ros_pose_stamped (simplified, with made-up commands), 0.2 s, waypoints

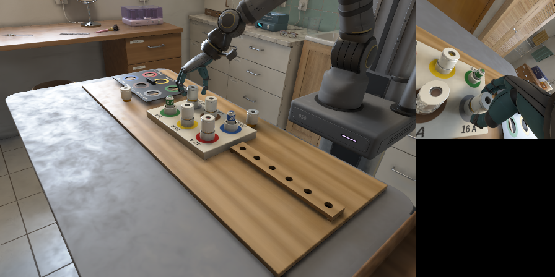R 460 -244 80, -2 2 -100, 85 -53 -3, 44, tips 12 11 104, 20 67 105, 5 68 106. Base. Camera 938 408 408, -55 -66 -52, -78 62 4
pose: {position: {x: 0.4598, y: -0.2443, z: 0.0803}, orientation: {x: -0.874, y: -0.486, z: 0.005, w: 0.012}}
gripper: {position: 0.0442}
thumb: {thumb_x: 0.0124, thumb_y: 0.0109, thumb_z: 0.1043}
index: {index_x: 0.0202, index_y: 0.0675, index_z: 0.1051}
middle: {middle_x: 0.0055, middle_y: 0.0678, middle_z: 0.1055}
base: {forward: 0.0000, left: 0.0000, turn_left: 0.000}

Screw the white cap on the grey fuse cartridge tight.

pose: {position: {x: 0.4625, y: -0.2460, z: 0.0886}, orientation: {x: -0.702, y: -0.713, z: 0.000, w: 0.000}}
gripper: {position: 0.0450}
thumb: {thumb_x: 0.0116, thumb_y: 0.0097, thumb_z: 0.1043}
index: {index_x: 0.0206, index_y: 0.0679, index_z: 0.1051}
middle: {middle_x: 0.0054, middle_y: 0.0679, middle_z: 0.1055}
base: {forward: 0.0001, left: 0.0005, turn_left: 0.000}
